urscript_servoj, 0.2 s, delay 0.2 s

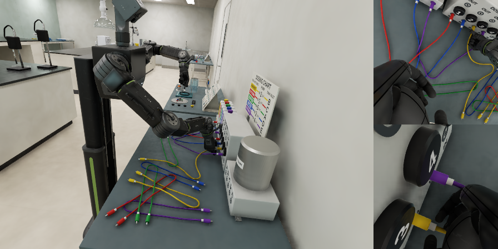R joints 48 10 -74 67 32 -65 170, 577 28 39, 47 63 -62, -1 -70 -72, 11, tips 14 23 91, 14 56 92, 5 36 62, -8 34 56, -18 32 52. L joints 41 101 -41 129 130 -65 83, 332 242 366, -27 -91 -32, -43 -18 88, 11, tips 15 -23 90, 14 -56 92, 5 -36 62, -8 -34 56, -18 -32 50. Torso joints 872. Base. Camera 405 -978 628, -1 91 -41, 99 6 9
servoj([0.8340, 0.1661, -1.2933, 1.1769, 0.5622, -1.1294, 2.9665]) # right
rq_move(220) # right
set_thumb([0.014, 0.023, 0.091]) # right
set_index([0.014, 0.056, 0.092]) # right
set_middle([0.005, 0.036, 0.062]) # right
set_ring([-0.008, 0.034, 0.056]) # right
set_little([-0.018, 0.032, 0.052]) # right
servoj([0.7119, 1.7592, -0.7129, 2.2557, 2.2700, -1.1271, 1.4518]) # left
rq_move(221) # left
set_thumb([0.015, -0.023, 0.090]) # left
set_index([0.014, -0.056, 0.092]) # left
set_middle([0.005, -0.036, 0.062]) # left
set_ring([-0.008, -0.034, 0.056]) # left
set_little([-0.018, -0.032, 0.050]) # left
set_torso([0.872])
set_base([0.000, 0.000, 0.0000])

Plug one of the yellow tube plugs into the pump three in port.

servoj([0.8033, 0.2227, -1.2956, 1.4131, 0.5165, -1.2751, 2.9761]) # right
set_index([0.015, 0.057, 0.092]) # right
set_middle([0.005, 0.037, 0.062]) # right
set_little([-0.018, 0.033, 0.052]) # right
servoj([0.7133, 1.7609, -0.7122, 2.2560, 2.2725, -1.1283, 1.4513]) # left
rq_move(219) # left
set_thumb([0.014, -0.023, 0.091]) # left
set_index([0.014, -0.057, 0.092]) # left
set_middle([0.005, -0.037, 0.062]) # left
